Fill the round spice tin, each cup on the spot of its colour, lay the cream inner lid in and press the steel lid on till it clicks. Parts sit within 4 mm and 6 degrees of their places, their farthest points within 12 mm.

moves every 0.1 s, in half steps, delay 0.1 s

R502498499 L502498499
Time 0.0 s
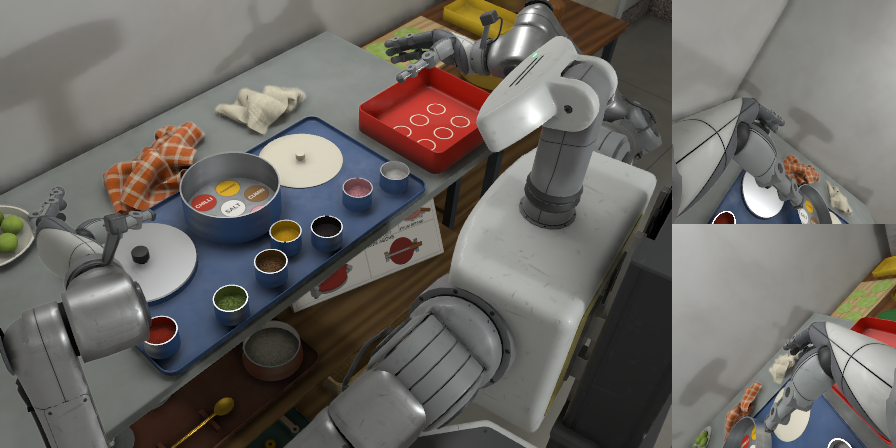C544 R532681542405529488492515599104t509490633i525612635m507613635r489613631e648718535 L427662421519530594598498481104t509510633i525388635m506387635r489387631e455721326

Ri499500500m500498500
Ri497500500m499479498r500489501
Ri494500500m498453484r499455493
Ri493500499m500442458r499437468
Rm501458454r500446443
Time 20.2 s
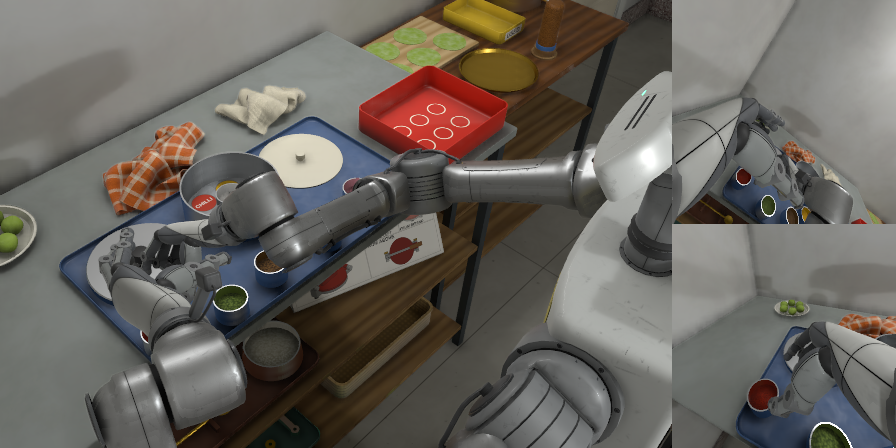C544 R435720429465584458423500564043t512510634i516592635m507547580r489544571e540708485 L454662402519530594598498481104t509510633i525388635m506387635r489387631e481721307

R496526469
R499520489
R502510499
R503502501
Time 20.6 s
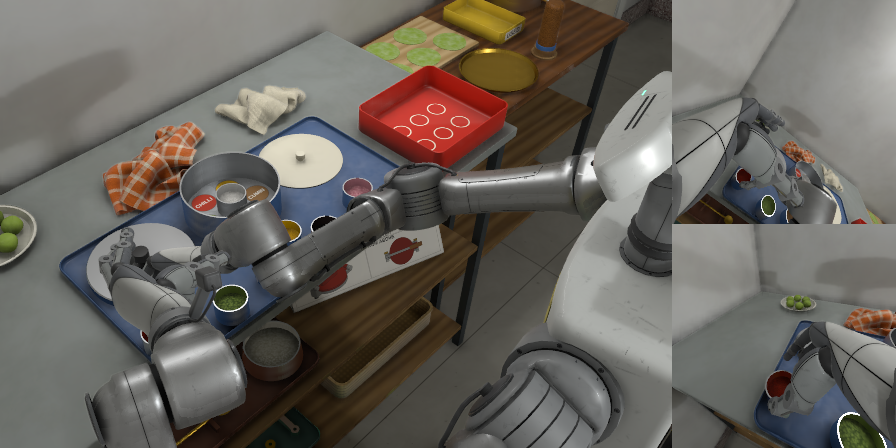C544 R434724425465584458423500564043t512510634i516592635m507547580r489544571e540711481 L454662402519530594598498481104t509510633i525388635m506387635r489387631e481721307

hold
hold
hold
R503510501
R503524501
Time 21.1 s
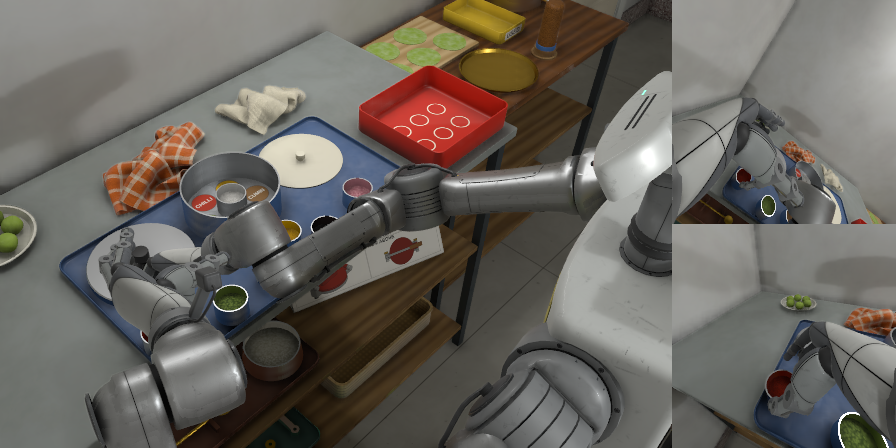C544 R434725425465584458423500564043t512510634i516592635m507547580r489544571e540711481 L454662402519530594598498481104t509510633i525388635m506387635r489387631e481721307

R504528500
R504524500
R503514501
R503506501
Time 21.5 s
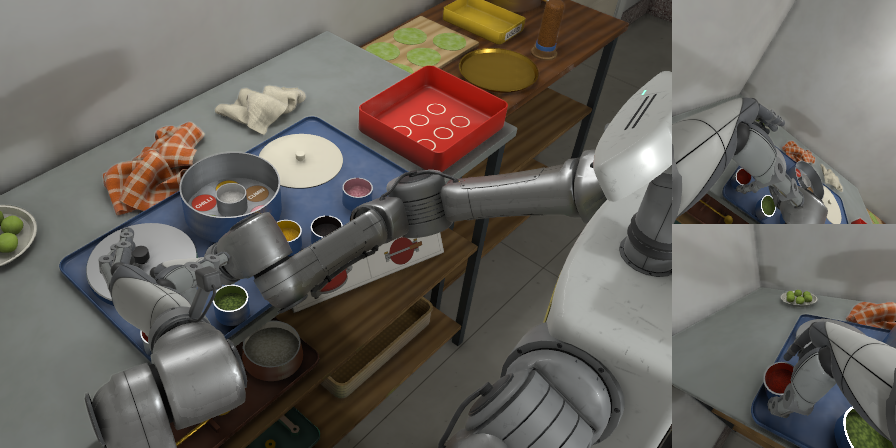C544 R434731425465584458423500564043t512510634i516592635m507547580r489544571e541714480 L454662402519530594598498481104t509510633i525388635m506387635r489387631e481721307

hold
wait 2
Rt500502500i500496500
Rt501505500i501495500
Rt501508500i500495500
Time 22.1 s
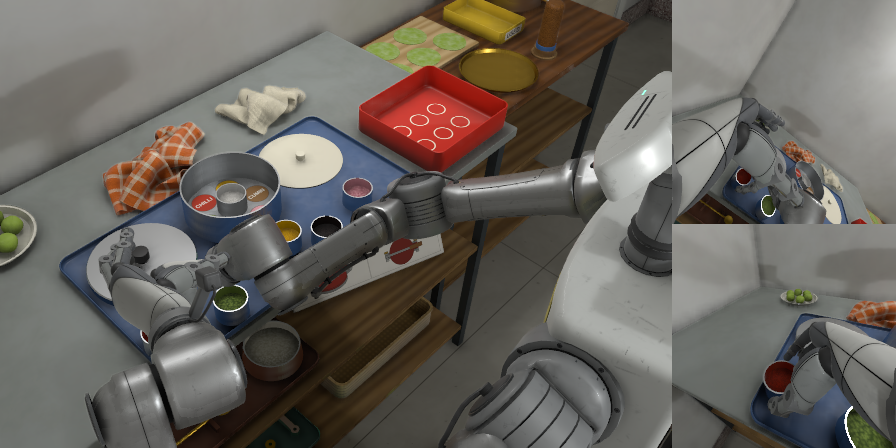C544 R434731425465584458423500564042t512511634i516590635m507547580r489544571e541715480 L454662402519530594598498481104t509510633i525388635m506387635r489387631e481721307

Rt500503500i500495500
Rt500502500i500495500
Rt500503500i501494500
Rt501519497i502481497m500500497r500500497
Rt502532493i503469492
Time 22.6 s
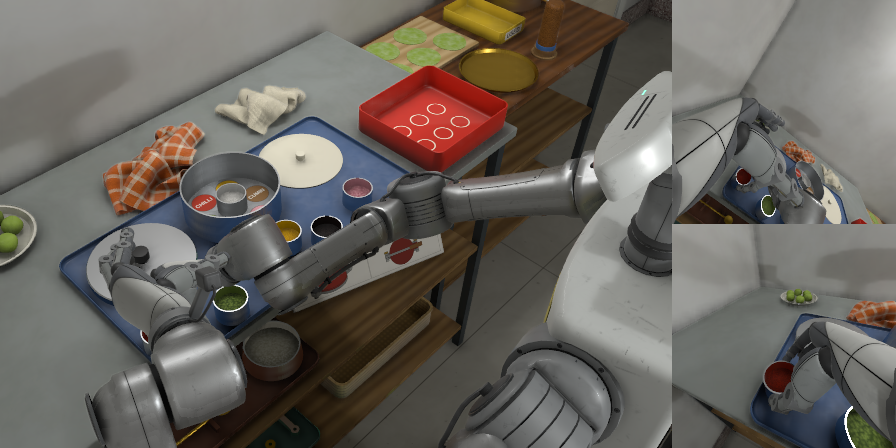C544 R434731425465584458423500564035t513515634i516585636m507547580r489544571e542715480 L454662402519530594598498481104t509510633i525388635m506387635r489387631e481721307

R503486501500504500500t503535491i504466490m500500496r500500497e493488499
R503468501500508500500t503535492m500500497r500500497e488480497
R504444505500516500500t502530493i504470492m500500497r500500497e482474491
R507420514500526500500t502526495i502474494m500500497r500500497e477464484
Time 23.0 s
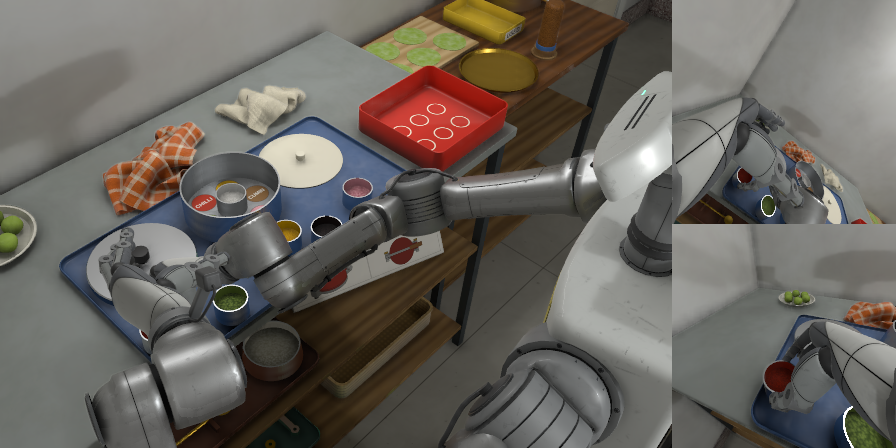C544 R434728426464584459425500566032t513517634i517583635m507547576r489544567e540713480 L454662402519530594598498481104t509510633i525388635m506387635r489387631e481721307

R507414534500532500500t501522496i501478496m500500497r500501497e478458490
R510422559500536500500t501518497i501482497m500500497r500501497e486462502
R512444583500538500500t501515498i501485498m500500497r500501497e493458523
R510470597502538499500t501512498i501487498m500500497r500501497e503446549
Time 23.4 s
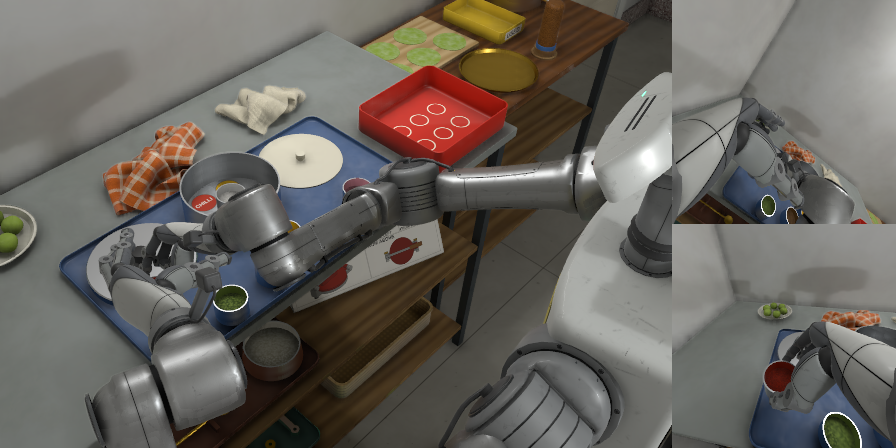C544 R435712433456584468442500581033t513517634i516584635m507547572r489545563e537705480 L454662402519530594598498481104t509510633i525388635m506387635r489387631e481721307

R511488603502536499500t501511499i501488499m500501497e509438562
R512494607500536500500t501512498i501487498r499501499e510448555
R512494607500538500500t501516498i501485498e513474538
R512496605500536500500t501517498i501484498e511492524
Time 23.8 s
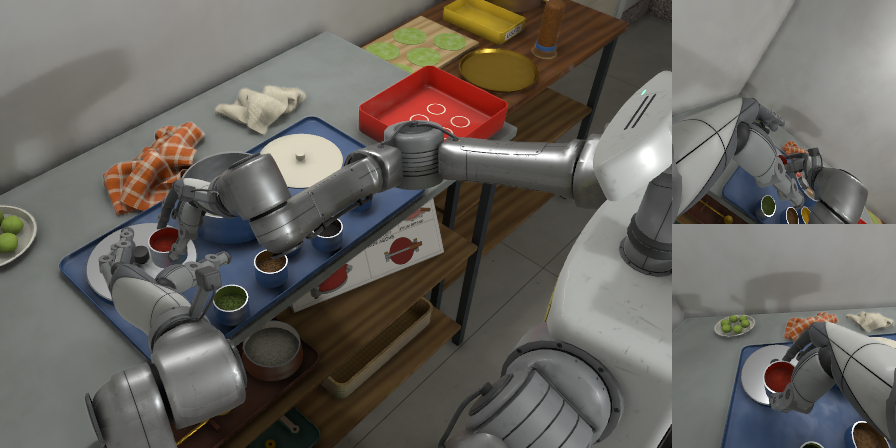C544 R437708456448584482467500594034t513516634i516584635m507548568r489546561e539694492 L454662402519530594598498481104t509510633i525388635m506387635r489387631e481721307

R511498603502536499500t501518497i502483497e510496517
R512498605502538499500t501518497e509496514
R511498603500538500500t501517498e504494509
R511498603500536500500t501516498
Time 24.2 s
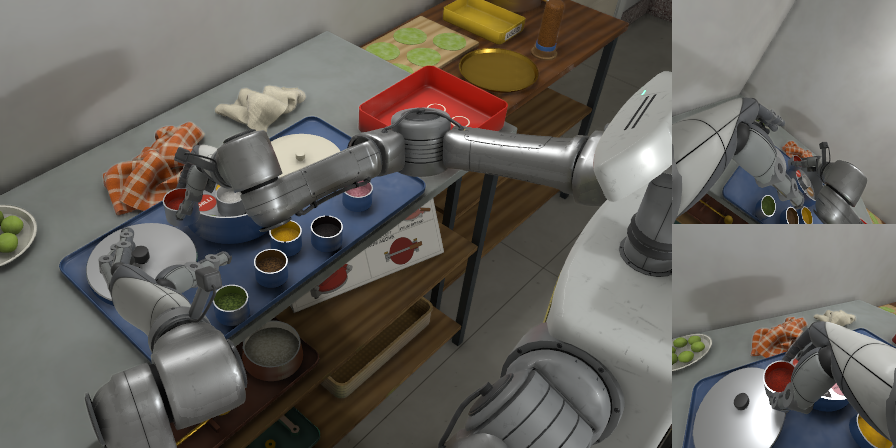C544 R439708482445584498498500600033t513516634i516584635m507548568r488546561e542692498 L454662402519530594598498481104t509510633i525388635m506387635r489387631e481721307

R511500599502534499500t501516498
R509502591502534499500t501517498
R507506572501528502500t501518498
R506512546501518502500t501518497
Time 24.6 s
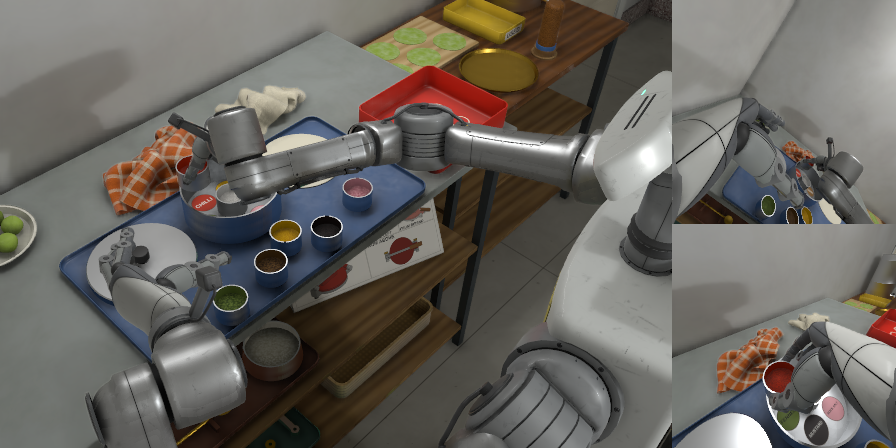C544 R440709502447584511521500598034t513516634i516583635m507548568r488546561e542692498 L454662402519530594598498481104t509510633i525388635m506387635r489387631e481721307

R504514522t501518497
R503508507t501517498i501484498
R504504500500502500500t501516498
Rt501516498
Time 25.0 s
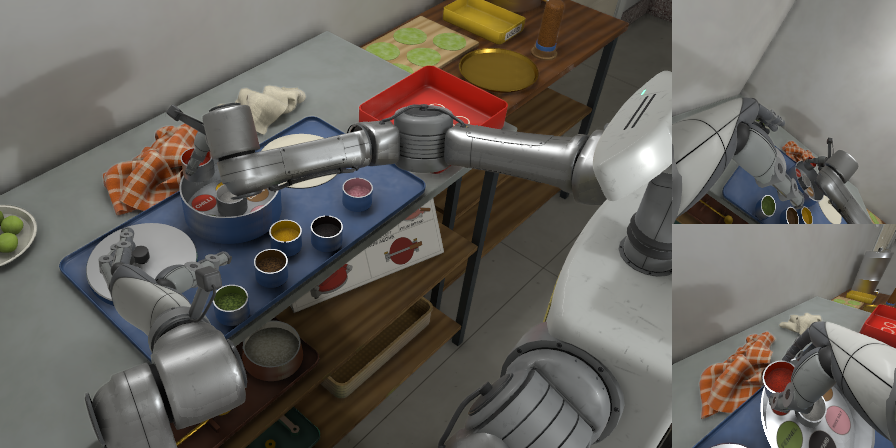C544 R441711509448584515528500596034t513516634i516584635m507548568r488546561e542693498 L454662402519530594598498481104t509510633i525388635m506387635r489387631e481721307

Rt501516498
Rt501515498i502485498
Rt501515498
Rt501514498i501486498
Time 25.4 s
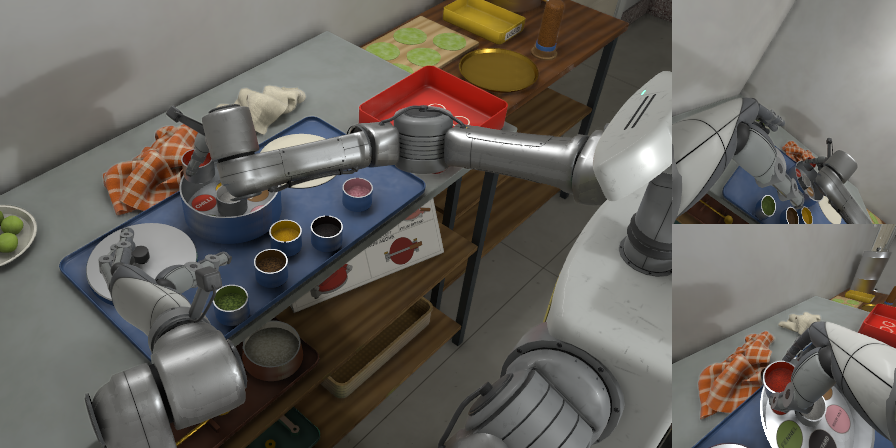C544 R441712509448584516529500596034t513516634i516584636m507548568r488546561e542693498 L454662402519530594598498481104t509510633i525388635m506387635r489387631e481721307

Rt501514498
R503504501t501515498e497496499
R503516501t501515498
R503530501t501515498
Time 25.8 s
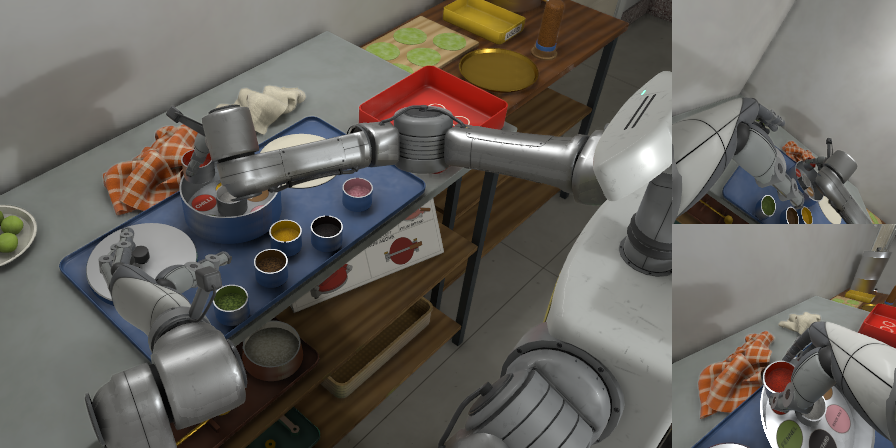C544 R441713509448584516529500596034t513516634i516584636m507548568r488546561e542693498 L454662402519530594598498481104t509510633i525388635m506387635r489387631e481721307

R503544501t501514498
R503550501t501514498
R503550501t501514498
R504544500t501515498
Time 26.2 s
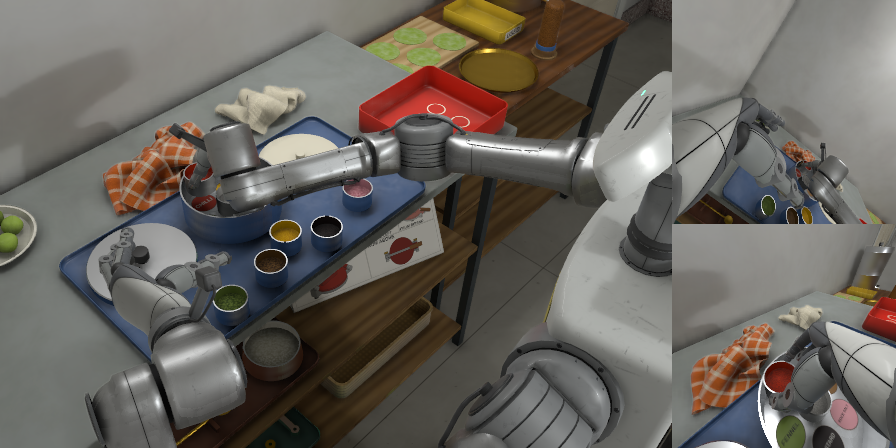C544 R440722509448584516529500596034t513516634i516584636m507548568r488546561e543697498 L454662402519530594598498481104t509510633i525388635m506387635r489387631e481721307

R504534500t501515498e503512496
R504520500t501515498
R503508501t501515498
Rt501515498
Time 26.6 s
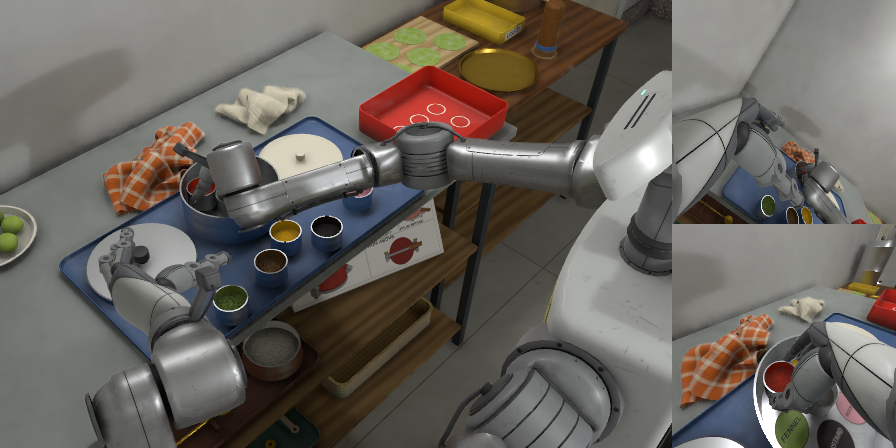C544 R441730509448584516529500596034t513516634i516584636m507548568r488546561e544701497 L454662402519530594598498481104t509510633i525388635m506387635r489387631e481721307

Rt501515498
Rt501515498
Rt501515498
Rt501515498
Rt501515498
Rt501515498
Rt500508499i501493499
Rt500499500i500499500
Ri500501500
hold
Rt500499500i500501500
Ri500501500
Rt500497500i500504500
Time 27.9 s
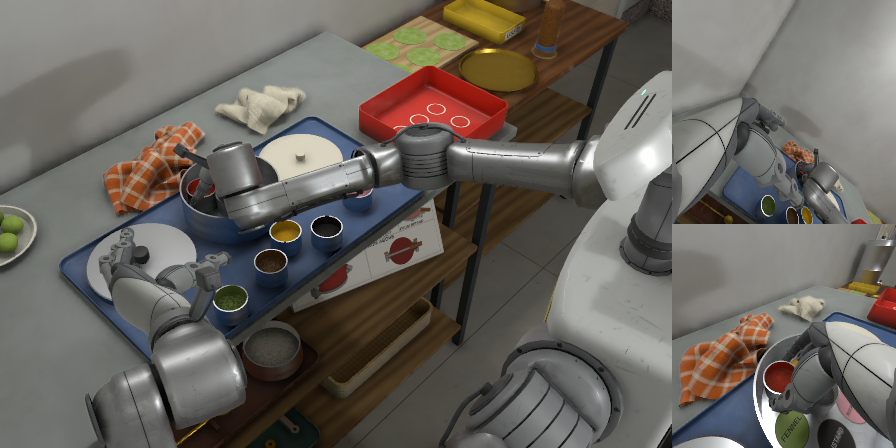C544 R441730509448584516529500596037t512513634i516586636m507548568r488546561e544701497 L454662402519530594598498481104t509510633i525388635m506387635r489387631e481721307

Ri500503500
R502488499t500499500i500503500m500499503r500499503
R502472499i500501500m500499506r500499506
R507454492500494500500t500501500m500500506
R512442479500484500500m500500507r501499506
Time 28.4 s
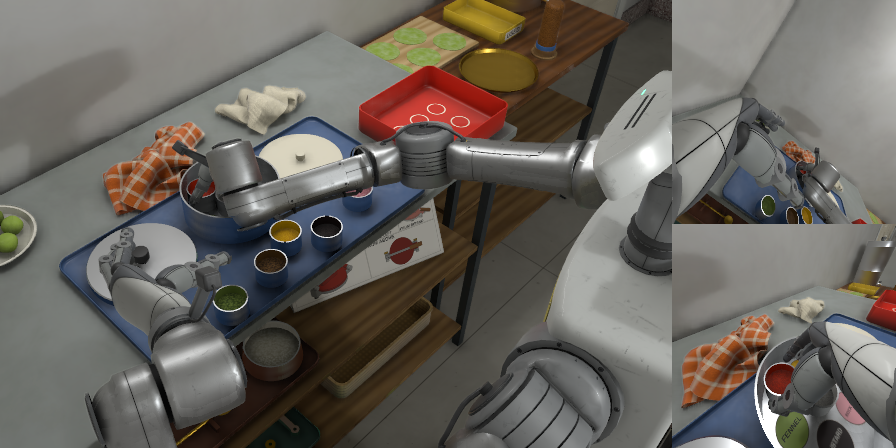C544 R440728509448584516529500596040t512512634i516589636m507547571r488545563e544700497 L454662402519530594598498481104t509510633i525388635m506387635r489387631e481721307

R518448458502474499500m500500506r501499505
R523468436501468497500e515496524
R527486426501466497500m500500503r500499502e516504521
R527494421499464498500e517512517
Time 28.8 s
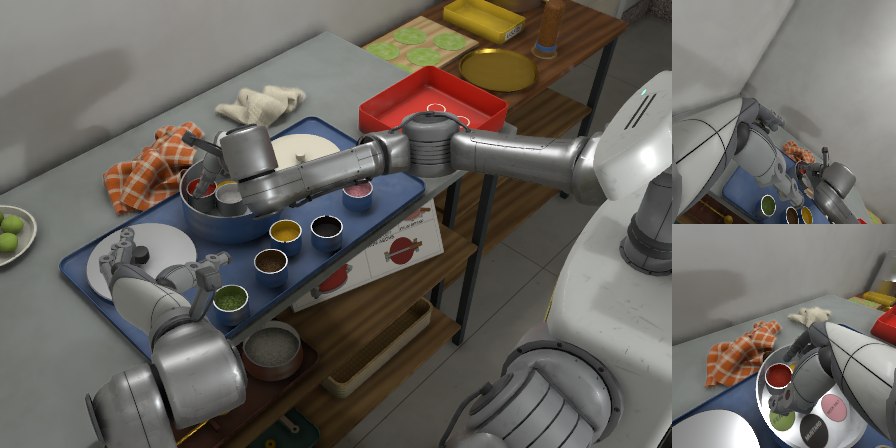C544 R444718499447584507512499599040t512512634i516589636m507547579r489544570e547698502 L454662402519530594598498481104t509510633i525388635m506387635r489387631e481721307

R526498419499462498500e515514513
R526500419499462498500e513514509
R528500418499464498500e510510507
R526500419499464498500
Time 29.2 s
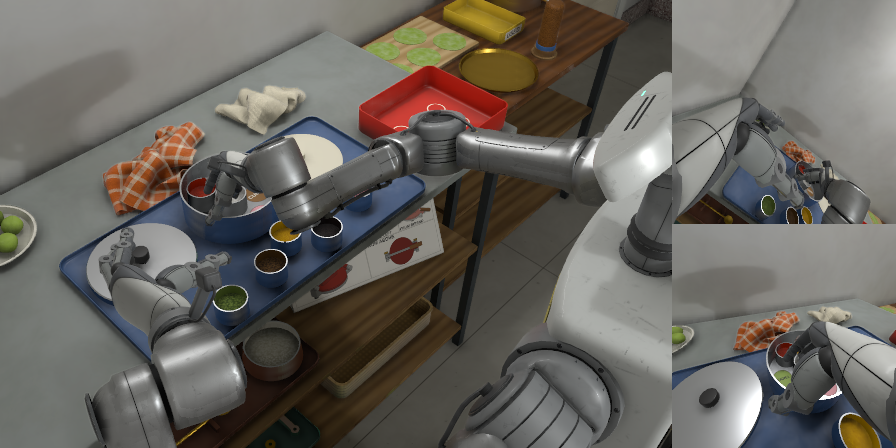C544 R449717481447585493484499599040t512512634i516589636m507547580r489543571e551701506 L454662402519530594598498481104t509510633i525388635m506387635r489387631e481721307

R526498419501462497500
R526498419498462496500
R526500419498464496500e500500500
R526502419499464498500
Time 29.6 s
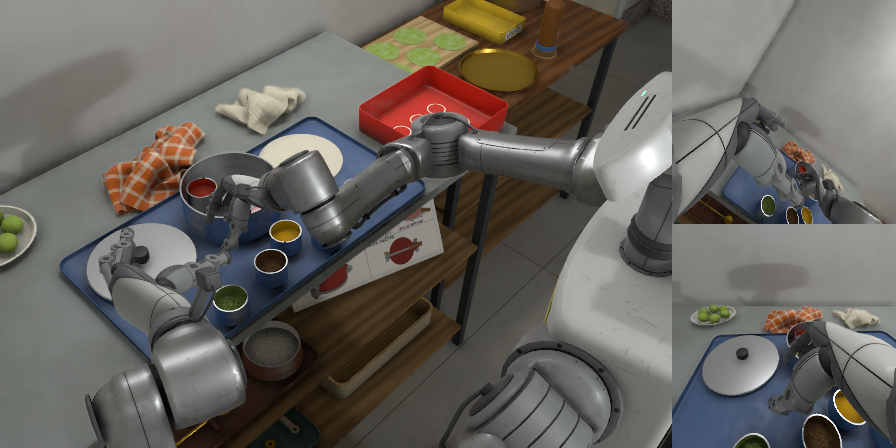C544 R454717463453586479458499591040t512512634i516589636m507547580r489543571e552703506 L454662402519530594598498481104t509510633i525388635m506387635r489387631e481721307

R524508425499464498500
R522520430499466498500
R517526450499474498500
R511526475499482498500
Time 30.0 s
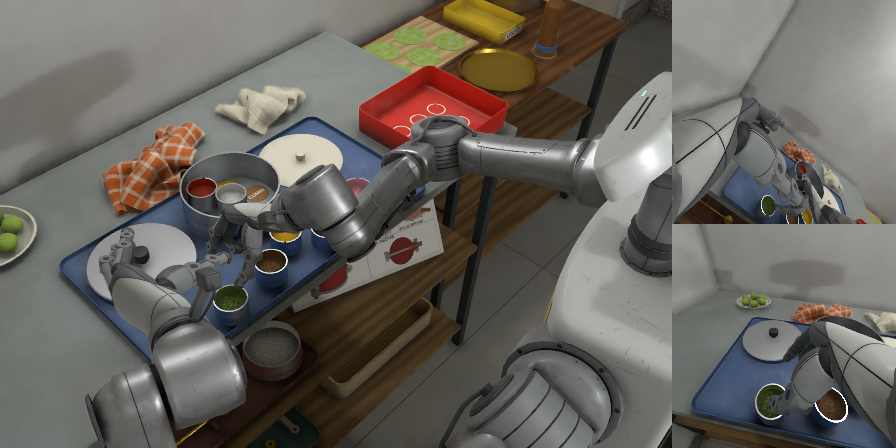C544 R460720445461587468436499577040t512512634i516589636m507547580r489543571e552704505 L454662402519530594598498481104t509510633i525388635m506387635r489387631e481721307

R505520491500490500500
R504510498
R503502501
hold
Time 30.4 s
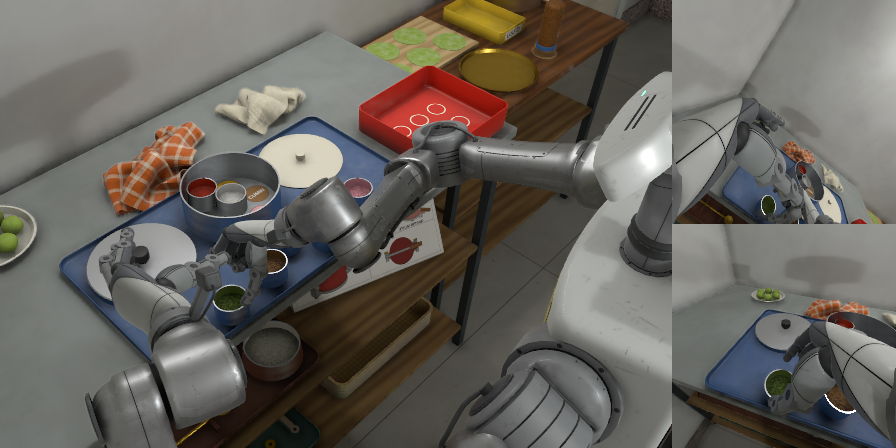C544 R461724442464587465429499571040t512512634i516589636m507547580r489543571e553707505 L454662402519530594598498481104t509510633i525388635m506387635r489387631e481721307

hold
hold
R503512501t500498500i501502500
R503524501e507512501
R501526502i500502500e507510501
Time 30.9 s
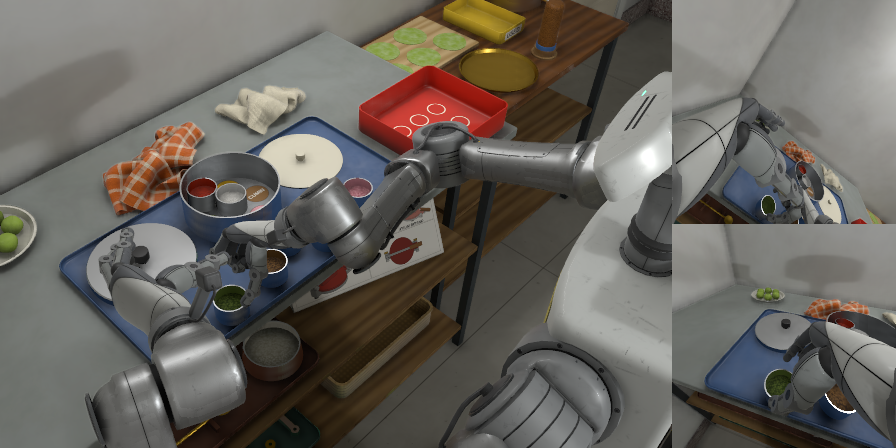C544 R461727442465587465429500571041t512512634i516590636m507547580r489543571e554708506 L454662402519530594598498481104t509510633i525388635m506387635r489387631e481721307

R503524501
R504516500
R503506501
hold
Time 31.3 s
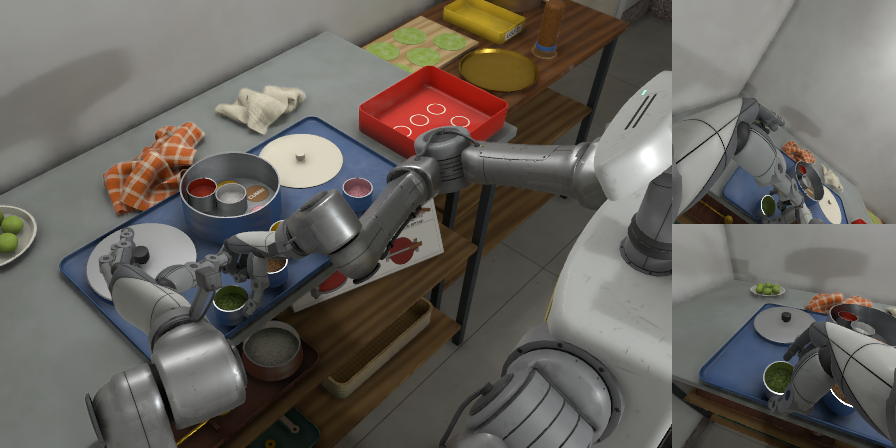C544 R461731442465587465429500571042t512511634i516592636m507547580r489543571e555710505 L454662402519530594598498481104t509510633i525388635m506387635r489387631e481721307

R502498499
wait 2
R503498501
hold
Ri500499500
Rt500503500i500496500
Rt501507500
Rt501508500i500496500
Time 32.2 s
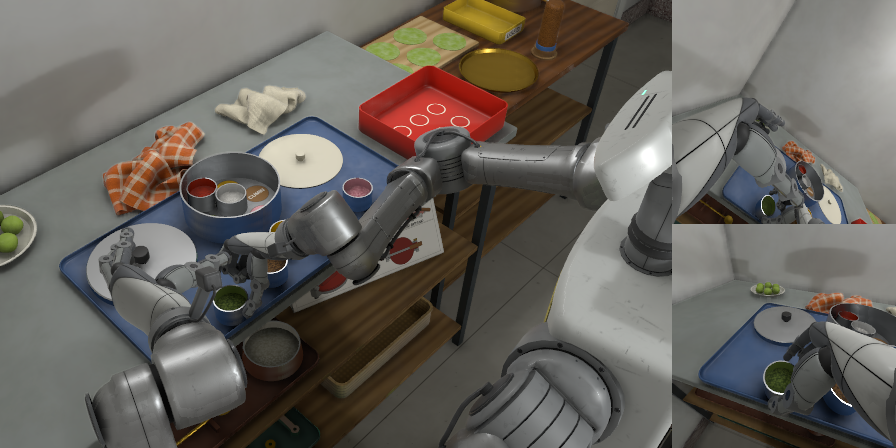C544 R461731442464587465429500571040t512512634i516589636m507547580r489543571e555710505 L454662402519530594598498481104t509510633i525388635m506387635r489387631e481721307

Rt500502500i500495500
Rt499496500i500499500
Rt500510499i501487499m500500498r500500499
Rt502526496i503474495m500500496r500500497
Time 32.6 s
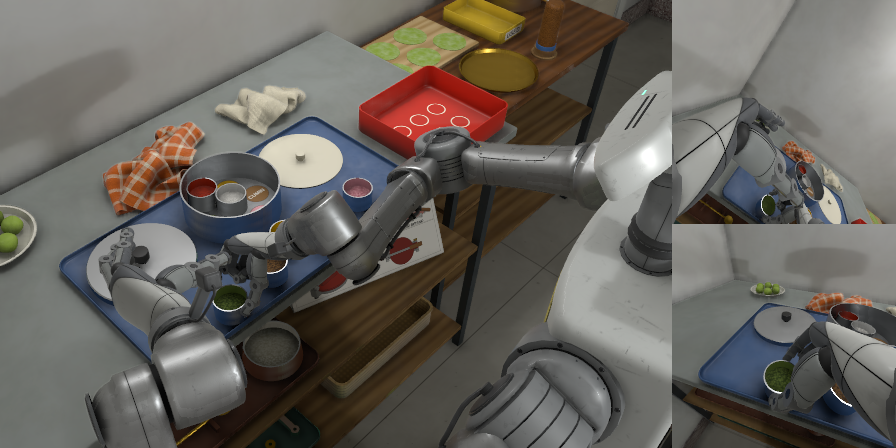C544 R461731442464587465429500571036t513514634i516587636m507547580r489543571e555710505 L454662402519530594598498481104t509510633i525388635m506387635r489387631e481721307

R503496501t503537491i504464490
R503480501500498500500t503534492i504467491m500500497r500500497
R502460504500496500500t503534492m500500497r500500497
R500436509500494500500t502530494i503471493m500500497r500500497
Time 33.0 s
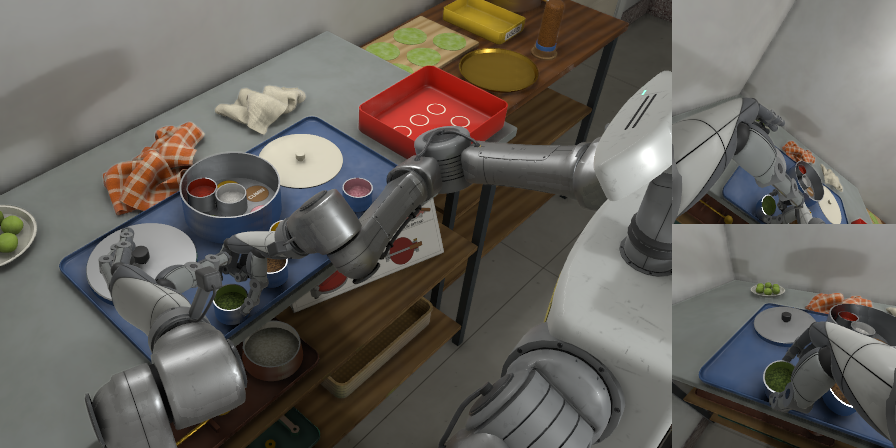C544 R460729442465587465429500570032t513517634i517584635m507547576r489543567e554708506 L454662402519530594598498481104t509510633i525388635m506387635r489387631e481721307

R496418520500494500500t502525495i502475494m500500497r500500497e491446519
R489418543500492500500t501520496i501479496m500500497r500501497e501440530
R481428564500492500500t501516497i502484497m500500497r500501497
R476452582498492501500t501514498i501486498m500500497r500501497
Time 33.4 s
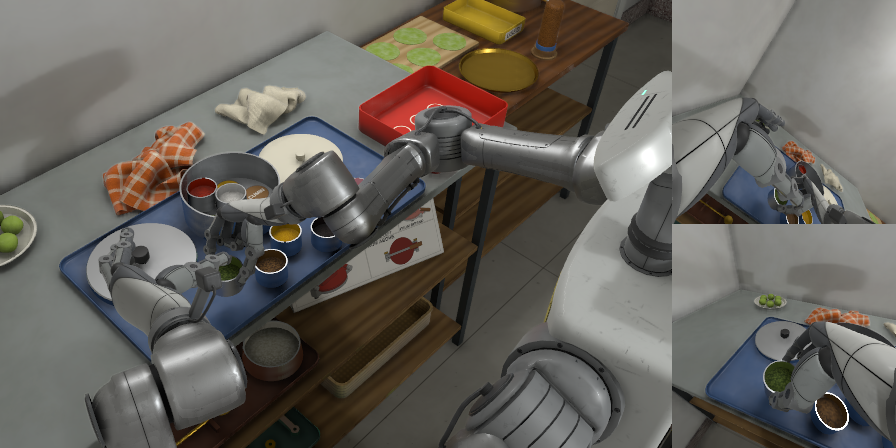C544 R459715447467587463426500567033t513516634i516584635m507547572r489544564e554699510 L454662402519530594598498481104t509510633i525388635m506387635r489387631e481721307

R475476593498490501500t501513498i501488498m500500497r500501498
R473490599500490500500t501516498i501486498m500501498
R471496599501492502500t501517498i501484498m500501498r500502499e523482527
R471498598501492502500t501519497i502482497e522484523
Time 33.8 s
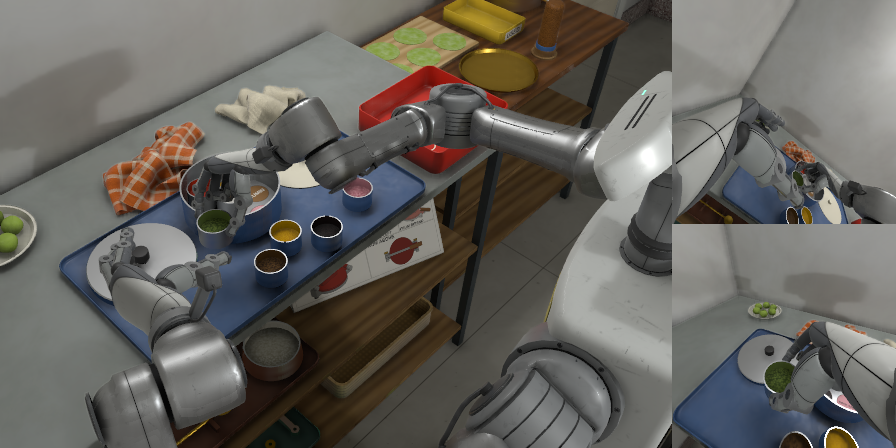C544 R452708469470587460420501561034t513516634i516584635m507548569r489545561e561692519 L454662402519530594598498481104t509510633i525388635m506387635r489387631e481721307

R472498597501492502500t501519497i502481497e517488517
R474502591499494503500t501519497e512490512
R477506579501494502500t501518497i502482497
R487512552t501518497
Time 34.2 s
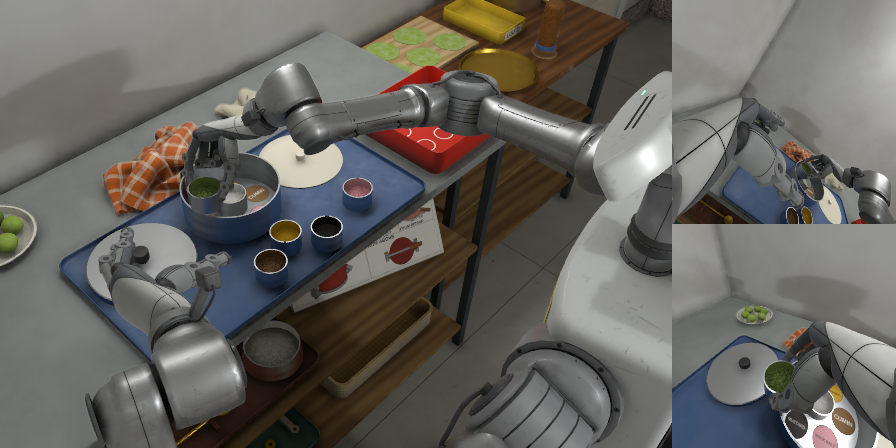C544 R446709487472587458417500556034t513516634i516584635m507548568r489547560e564690522 L454662402519530594598498481104t509510633i525388635m506387635r489387631e481721307

R496514529t501518497
R501512511500500500500t501518498
R501504502t501518498
Rt501518498
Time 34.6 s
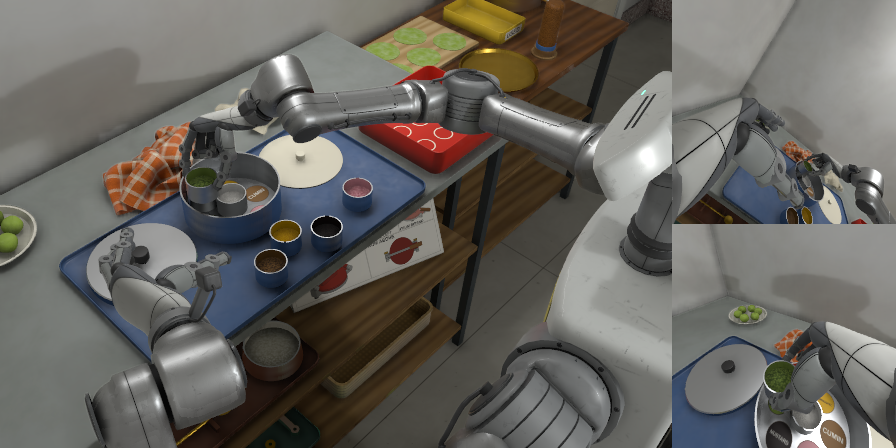C544 R444712495473587458416500554034t513516634i517584635m507548568r489547560e564690522 L454662402519530594598498481104t509510633i525388635m506387635r489387631e481721307

Rt501518497
Rt501518497
Rt501518497
R503498501t501518497i501482497
Rt501518497
R504500500t501518497
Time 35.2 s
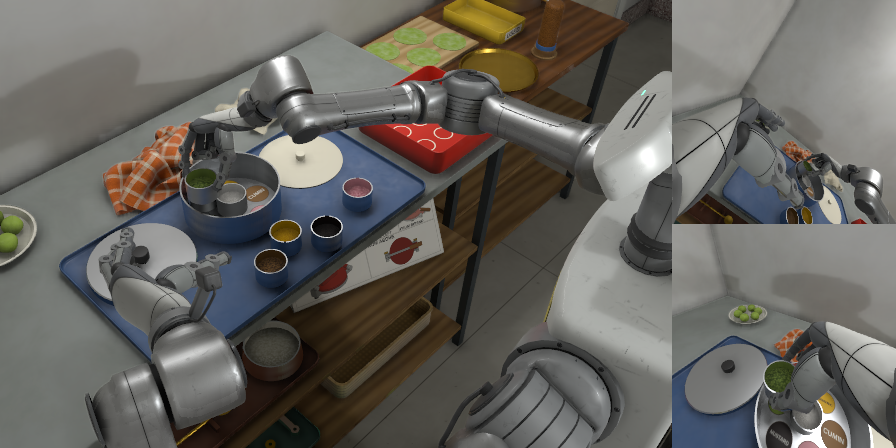C544 R444712495473587458416500554034t513516634i516584635m507548568r489547560e564690522 L454662402519530594598498481104t509510633i525388635m506387635r489387631e481721307

R504510500t501518497
R503524501t501517497i502483497
R503540501t501517497
R504550500t501517497
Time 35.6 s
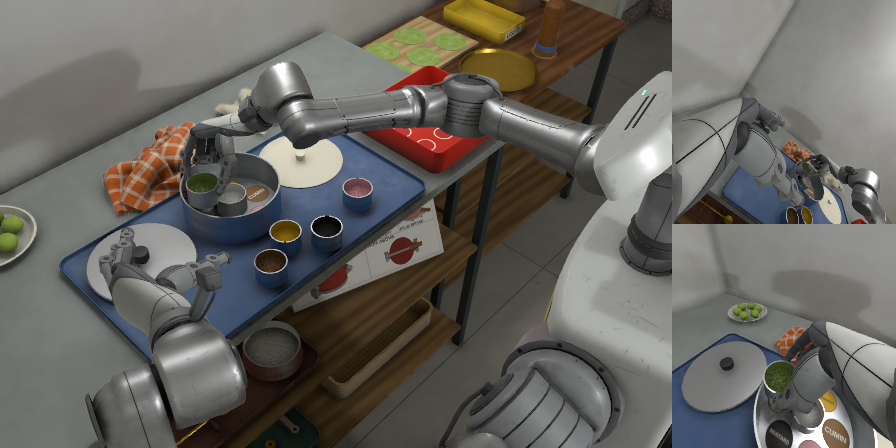C544 R444716495473587458416500554034t513516634i516584635m507548568r489547560e565692522 L454662402519530594598498481104t509510633i525388635m506387635r489387631e481721307

R504552500t501518497i501482497
R502550499t501519497
R502538499t501520497
R504526500t501520497
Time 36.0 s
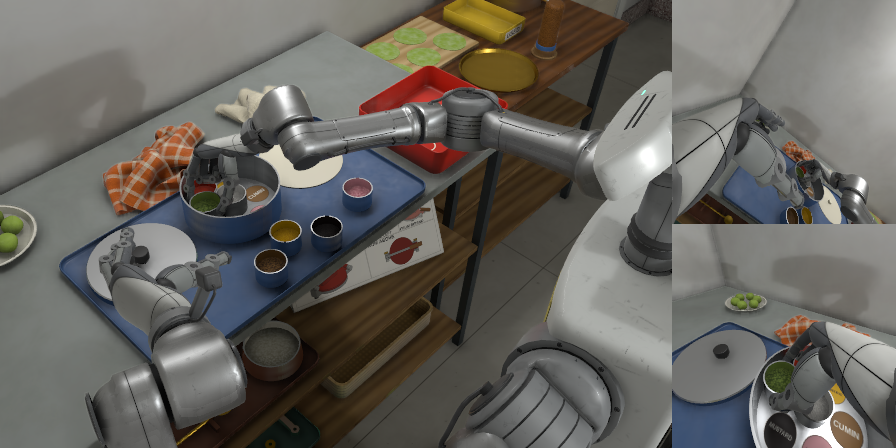C544 R444727495473587458416500554034t513516634i516584635m507548568r489547560e566699521 L454662402519530594598498481104t509510633i525388635m506387635r489387631e481721307

R503514501t501519497
R503504501t501519497
Rt501518497
Rt501518497
Rt501518497i502483497
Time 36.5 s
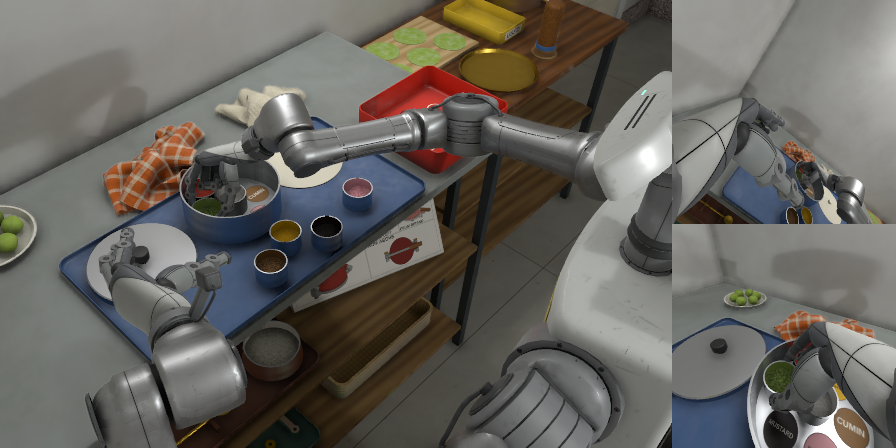C544 R444730495473587458416500554034t513516634i516584635m507548568r489547560e566701520 L454662402519530594598498481104t509510633i525388635m506387635r489387631e481721307

Rt501518497
Rt501518497
Rt501519497i502482497
Rt501514498i502486498
Rt500505500i500495500
Rt500499500i500501500
hold
Ri500501500
Rt500499500
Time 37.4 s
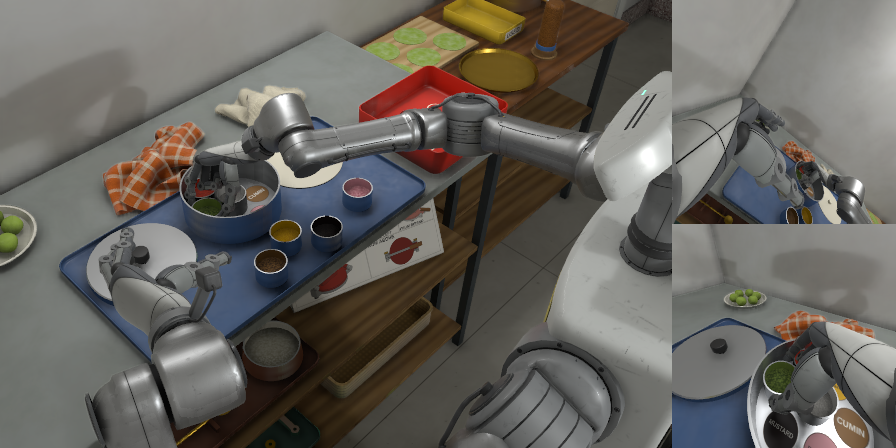C544 R444730495473587458416500554038t512513634i516586635m507548568r489547560e566701520 L454662402519530594598498481104t509510633i525388635m506387635r489387631e481721307

Rt500497500i500503500
hold
R503496501m500500501r500499501
R503482501t500501500m500499506r500498505e496486502
R506464499i500501500r500499506e496476506
R521446497500498500500m500500506r500499506e507472514
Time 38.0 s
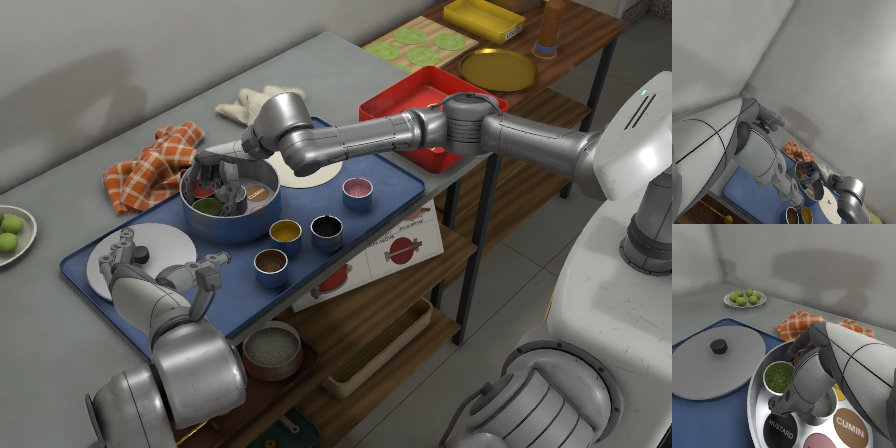C544 R444729495473587458416500554041t512511634i516588635m507548569r489545562e566700521 L454662402519530594598498481104t509510633i525388635m506387635r489387631e481721307

R539440493500496500500m500500506r500499506e522474523
R567456488500494500500m500500506e544486532
R590476485500494500500r500499503e564502538
R601492484498492501500e571508538
